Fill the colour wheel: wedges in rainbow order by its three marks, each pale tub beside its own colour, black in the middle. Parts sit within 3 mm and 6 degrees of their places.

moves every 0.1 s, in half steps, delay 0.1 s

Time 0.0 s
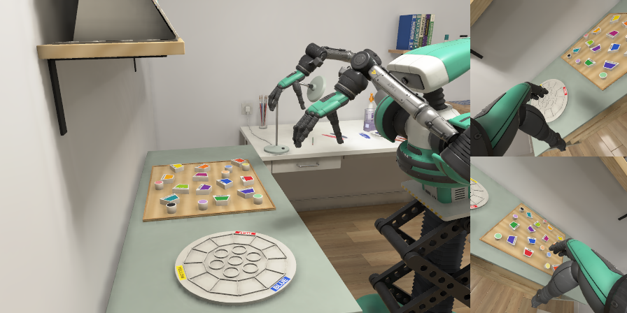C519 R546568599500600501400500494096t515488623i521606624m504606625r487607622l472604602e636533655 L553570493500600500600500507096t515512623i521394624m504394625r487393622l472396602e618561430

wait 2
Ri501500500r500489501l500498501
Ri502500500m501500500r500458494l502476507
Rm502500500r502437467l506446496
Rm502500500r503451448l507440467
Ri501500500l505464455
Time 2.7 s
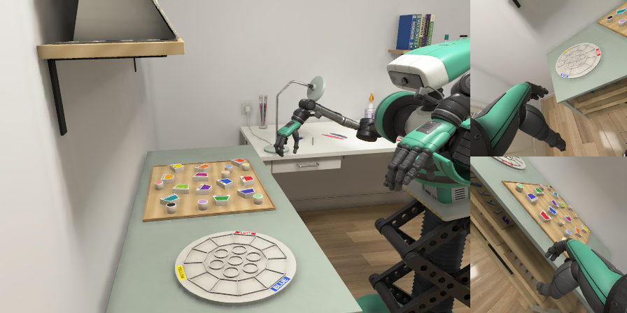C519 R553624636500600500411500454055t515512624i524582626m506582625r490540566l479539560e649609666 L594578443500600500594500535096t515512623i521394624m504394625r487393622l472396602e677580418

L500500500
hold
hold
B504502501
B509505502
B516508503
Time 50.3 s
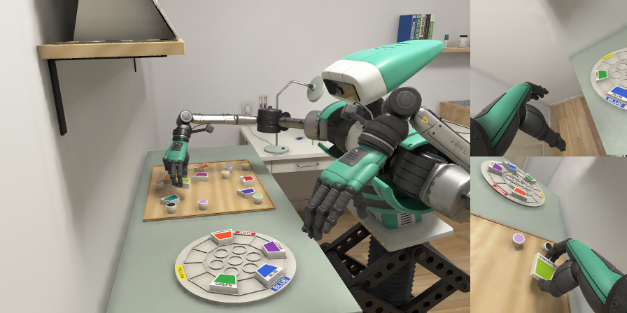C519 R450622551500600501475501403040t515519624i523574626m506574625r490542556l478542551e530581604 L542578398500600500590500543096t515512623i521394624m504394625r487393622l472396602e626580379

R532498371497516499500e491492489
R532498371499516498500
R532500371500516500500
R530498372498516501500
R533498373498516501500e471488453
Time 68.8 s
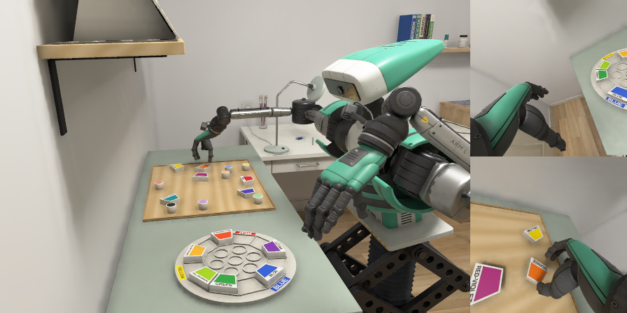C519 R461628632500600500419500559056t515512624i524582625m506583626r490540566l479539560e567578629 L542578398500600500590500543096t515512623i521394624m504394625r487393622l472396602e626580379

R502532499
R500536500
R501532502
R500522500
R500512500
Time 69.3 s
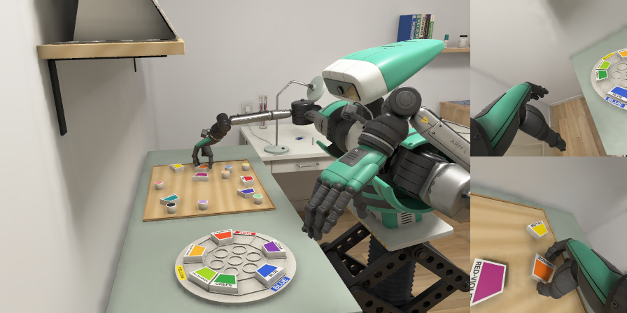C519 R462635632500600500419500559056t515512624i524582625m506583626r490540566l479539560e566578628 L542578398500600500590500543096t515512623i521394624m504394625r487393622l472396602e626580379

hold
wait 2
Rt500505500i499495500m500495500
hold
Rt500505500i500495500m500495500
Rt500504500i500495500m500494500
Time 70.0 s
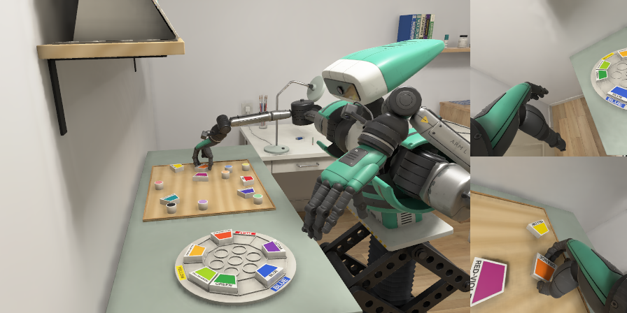C519 R461636632500600500419500559048t515515624i524578625m506579626r490540566l479539560e566579628 L542578398500600500590500543096t515512623i521394624m504394625r487393622l472396602e626580379

Rt500504500i500495500m500494500
Rt500499500i499500500m500498500
Rt501511498i500496499m500496498r500500499l500500499
Rt501522495i499491498m500491496r500500497l501500497
Rt502530492i499486497m500487495
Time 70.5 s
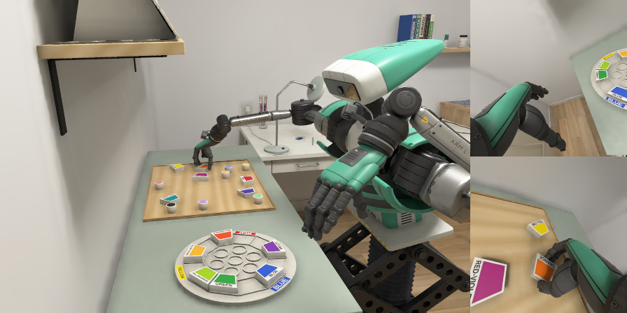C519 R461636632500600500419500559042t515517624i524574625m506574625r490540565l478539559e566579628 L542578398500600500590500543096t515512623i521394624m504394625r487393622l472396602e626580379

Rt502528493r500500497l501501497
R502490499t502528493i499485497m499485496r500500497
R502472499l500500498
R501458491t502529492m499486496r500500497l500500498
R501454478
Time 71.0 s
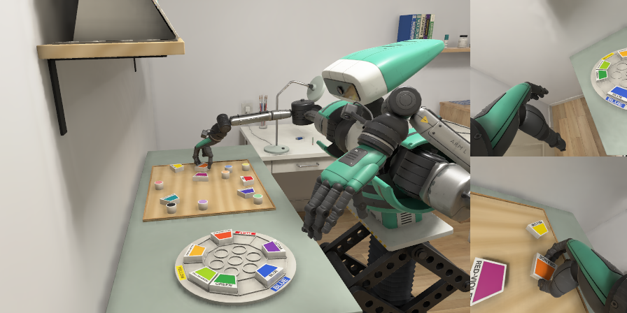C519 R462633632500600500419500559040t515518624i524573625m506574625r490540560l479540555e567578629 L541578398500600500590500543096t515512623i521394624m504394625r487393622l472396602e626580379

R505454455r500501497l500501498
R508454431
R508462407500502500500
R511478384t503529492r500501499l500501498
R512492371499502498500
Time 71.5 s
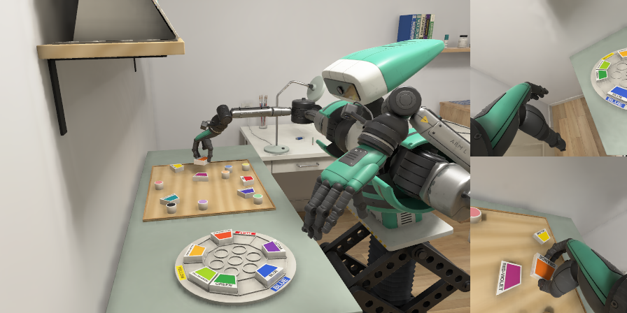C519 R463623619499600500420499559040t515518624i524573625m506574625r490541557l478541552e566577628 L542578398500600500590500543096t515512623i521394624m504394625r487393622l472396602e626580379

R513500366499502498500
R513500366r500501499e445490478
R514500366499502498500
R513498366500502500500
R514500366499502498500
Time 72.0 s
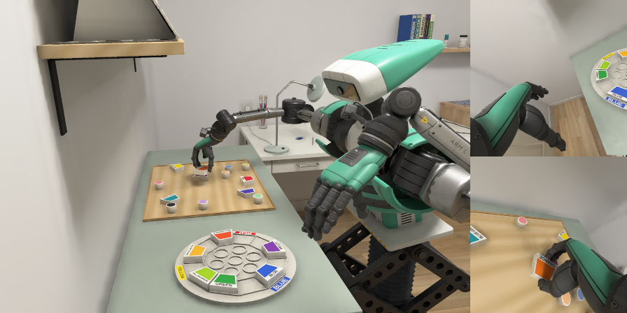C519 R466622582500600500421500561040t515518624i524574625m506574625r490542556l478542551e550576622 L542578398500600500590500543096t515512623i521394624m504394625r487393622l472396602e626580379

R513500368499502498500
R513500368499502498500e421490436
R513500368500502500500e420490425
R513498366500502500500e423490417
R514498366500502500500e428492407
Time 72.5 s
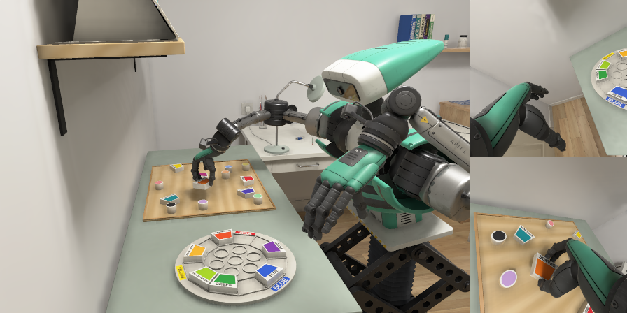C519 R470622549500600500422499563040t515519624i524574625m506574625r490542556l478542551e530574605 L542578398500600500590500543096t515512623i521394624m504394625r487393622l472396602e626580379

R514498366499502498500
R515498367497502499500
R515502367498502501500e451480386
R514500366498502501500e463452377
R513496366500502500500e474450374
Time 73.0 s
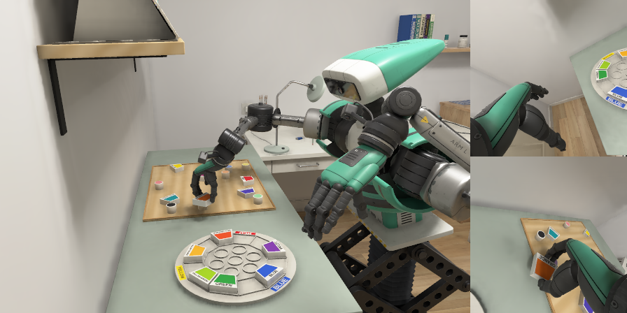C519 R473622519500600500423500564040t515519624i524574625m506574625r490542556l478542551e518572583 L542579398500600500590500543096t515512623i521394624m504394625r487393622l472396602e626580379

R515502372500502500500e485466374
R514510379500502500500e494490379
R512516395e500506393
R509516414498502501500
R508520438
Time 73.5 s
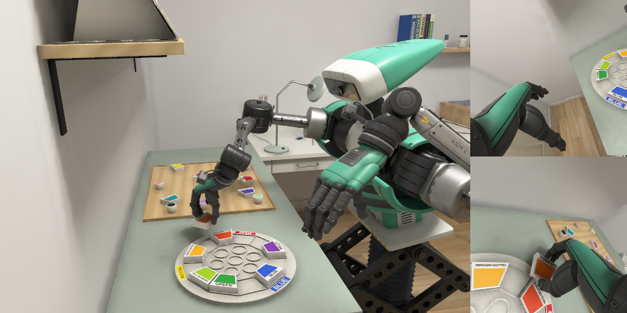C519 R476624487500600501425500566040t515519624i524574625m506574625r490542556l478542551e515566552 L542578398500600500590500543096t515512623i521394624m504394625r487393622l472396602e626580379

R505518461
R503514481
hold
R499500498
hold
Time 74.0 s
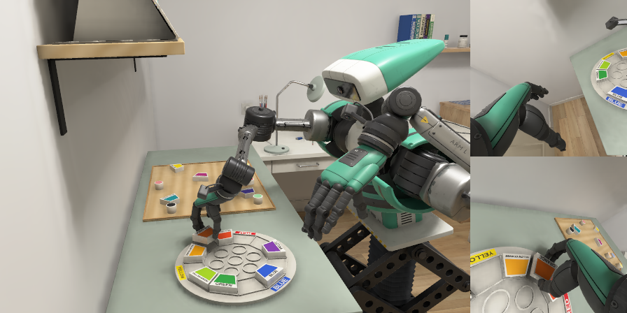C519 R477628478500600500425500567040t515519624i524574625m506574625r490542556l478542551e516569543 L542579398500600500590500543096t515512623i521394624m504394625r487393622l472396602e626580379

hold
R500504500
R500510500500502500500
R500520500
R500526500
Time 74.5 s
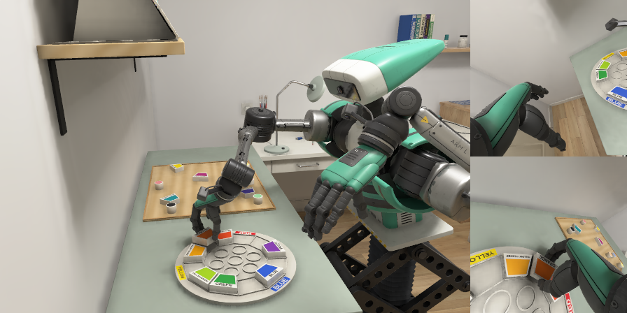C519 R477630477500600500426500567040t515519624i524574625m506574625r490542556l478542551e516570543 L542578398500600500590500543096t515512623i521394624m504394625r487393622l472396602e626580379

R501528502
R501522502
R501512502
hold
hold
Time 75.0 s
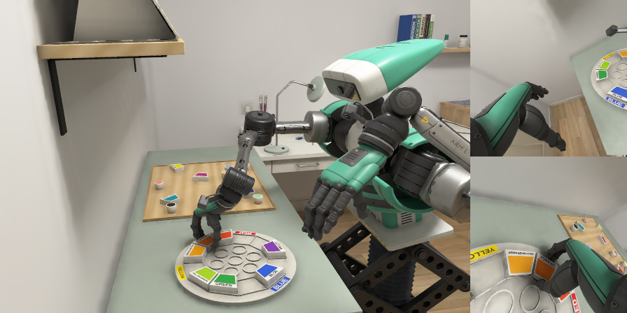C519 R477635478500600500426500567041t515518624i524574625m506574625r490542556l478542551e515573542 L542579398500600500590500543096t515512623i521394624m504394625r487393622l472396602e626580379

hold
R500504500t501515498i499493499m500493499
R500506500t501500500i500500501m500499500
Rt500499500i500501500m500501500
R500504500t500499500i500501500m500502500
R500496500t500499500i500502500m500502500
R500484500t500498500i500503500m500503500
R500466500t500494500i500507500m500506500r500500503l500499503e502480504
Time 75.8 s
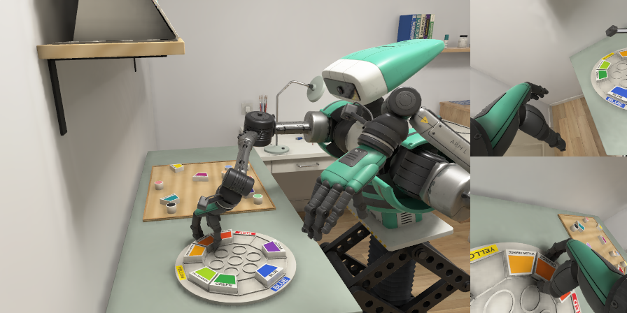C519 R477634477500600500426500567047t515515624i524577626m506577625r490542556l478542551e515572542 L541579398500600500590500543096t515512623i521394624m504394625r487393622l472396602e626580379

R499454503t500495500i500505500r500499504e502472504
R494450516t500497500r500497504l501498506e500470515
R486454532r500499505l500499504
R473462555t500501500r500499504l500500503
R464472574500502500500r500500504l500500502
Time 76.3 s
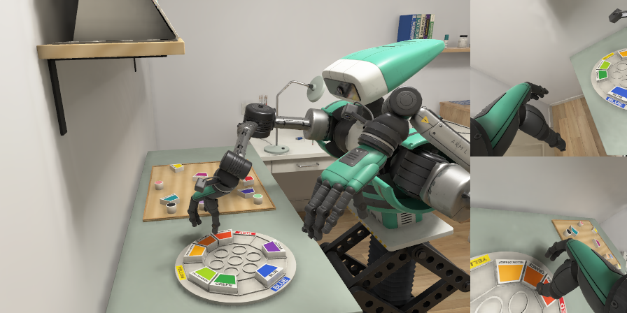C519 R474623483500600500426500567056t515511624i524582626m506582625r490540563l478540557e515566548 L542579398500600500590500543096t515512623i521394624m504394625r487393622l472396602e626580379

R450484597
R443494616500502500500r500500502l501500501e501490593
R438500624l501500501e507492597
R439498626500502500500e511498591
R439498626e515504585
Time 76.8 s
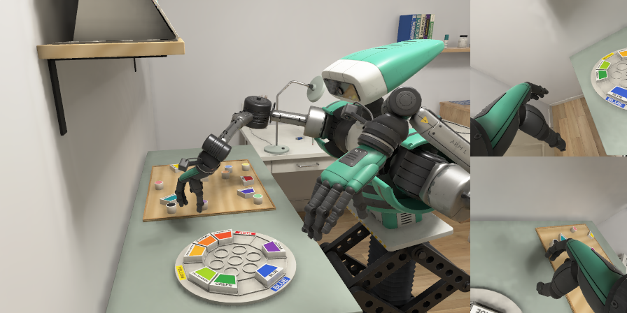C519 R460621511500600500427500568055t515511624i524582626m506582625r490540566l479539559e516565571 L542578398500600500590500543096t515512623i521394624m504394625r487393622l472396602e626580379

R439500626500502500500e518504577
R438502624500502500500e521504569
R441508621e521506560
R448514607501502502500
R456520591
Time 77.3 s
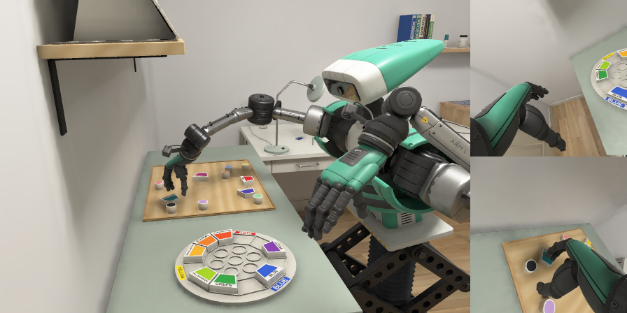C519 R445623542500600499428501569055t515512624i524582626m506582625r490540566l479539559e521566588 L542578398500600500590500543096t515512623i521394624m504394625r487393622l472396602e626580379

R467524566
R478522544
R490514522501502502500
hold
hold
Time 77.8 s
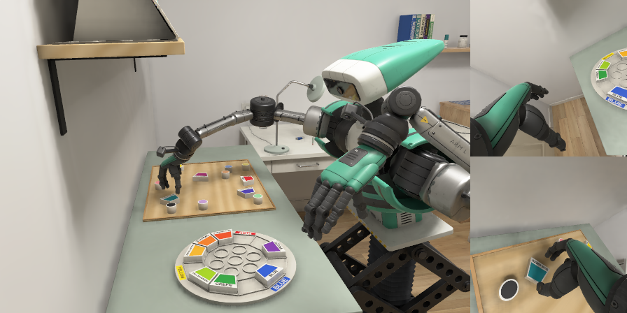C519 R440627552500600500429500570055t515512624i524582626m506582625r490540566l479539559e522569591 L542579398500600500590500543096t515512623i521394624m504394625r487393622l472396602e626580379

hold
hold
R499510498
R499524498
R499534498
R500536500
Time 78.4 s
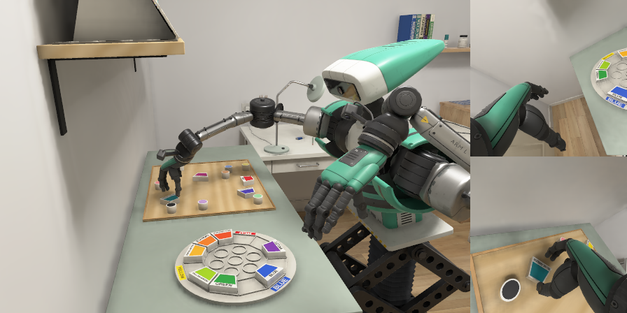C519 R440631552500600500429500570055t515512624i524582626m506582625r490540566l479539559e522571591 L542579398500600500590500543096t515512623i521394624m504394625r487393622l472396602e626580379

R500530500e499506498
R500522500e498502496
R500510500
hold
hold
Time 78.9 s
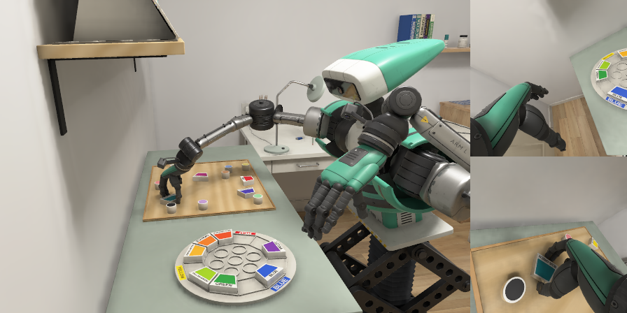C519 R440636552500600500429500570055t515512624i524582626m506582625r490540566l479539559e521572590 L542579398500600500590500543096t515512623i521394624m504394625r487393622l472396602e626580379

hold
Rt500505500i500495500m500495500
hold
Rt500505500i500495500m500495500
Rt500504500i500494500m500495500
Rt500504500i500494500m500495500
Rt500499500i500499500m500498500
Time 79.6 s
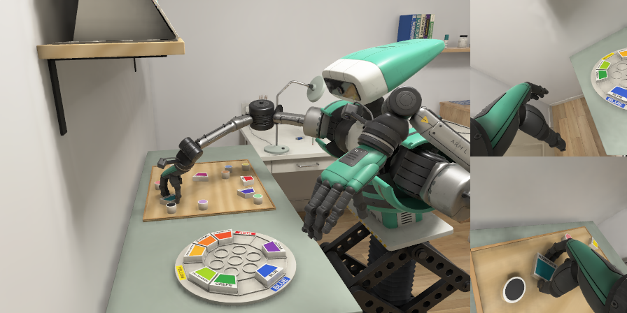C519 R440636552500600500429500570044t515516625i524576626m506576626r490540566l479539559e521572590 L542579398500600500590500543096t515512623i521394624m504394625r487393622l472396602e626580379

Rt501511499i499495499m500496499r500500499
Rt502522495i499490497m500491497r500500497l500500498
Rt502531492i498485496m500487495
Rt502529492r500500497l501500497
R500490500t502529492i498484497m499486496r500500497
R500472500r500500497l500500498
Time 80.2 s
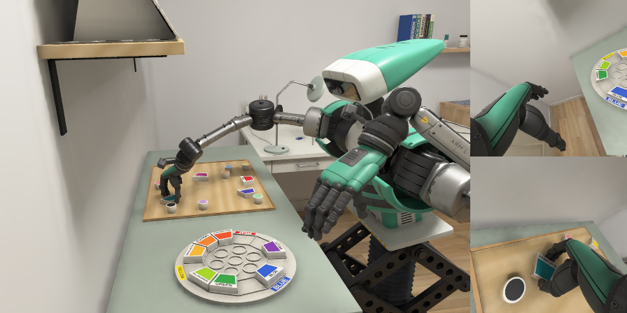C519 R440636552500600500429500570040t515519624i524574625m507574625r491540562l479540556e521572590 L542579398500600500590500543096t515512623i521394624m504394625r487393622l472396602e626580379

R504458494500496500500r500500497l500500498
R512452482500488500500
R520454465500476500500r500501497l500501498
R528454449500466500500
R537464430499456498500e508478509
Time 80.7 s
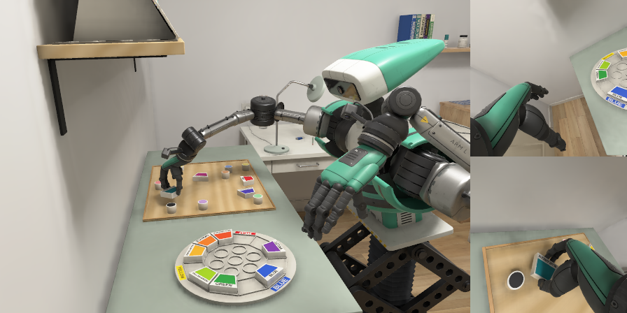C519 R443625546499600500419499559040t515519624i524574626m506574625r491541558l479540553e523568593 L542578398500600500590500543096t515512623i521394624m504394625r487393622l472396602e626580379

R547478411499444498500r499501499l500501498
R553492401502436499500
R554498398500434500500
R554500398500434500500r500501499e498498496
R554498398498434501500e496496491
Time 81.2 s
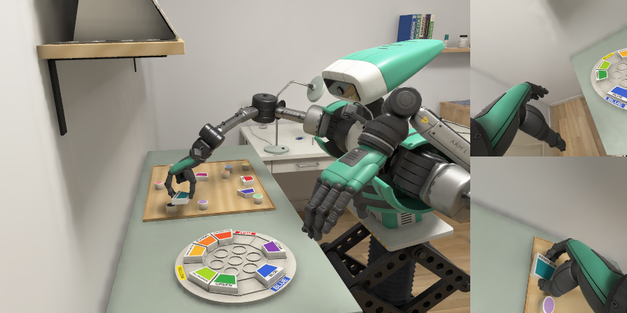C519 R454622524500600500401500515040t515519624i524574626m506574625r490541557l478541551e524566594 L542578398500600500590500543096t515512623i521394624m504394625r487393622l472396602e626580379

R554498398500434500500e495494487
R556500398499434498500
R556500396499434498500
R554500397497434499500
R554500397498434501500e483502460
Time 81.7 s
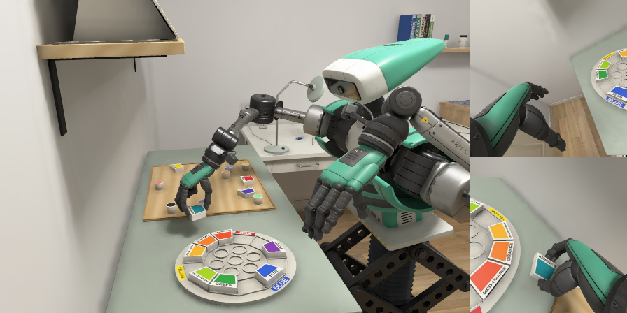C519 R470622496500600501412501453040t515519624i524574626m506574625r490542556l478541551e520567587 L542579398500600500590500543096t515512623i521394624m504394625r487393622l472396602e627580379

R554498398498434501500
R554498398500434500500
R554500398499434498500
R554500397497434499500
R554500398497434499500e482518423
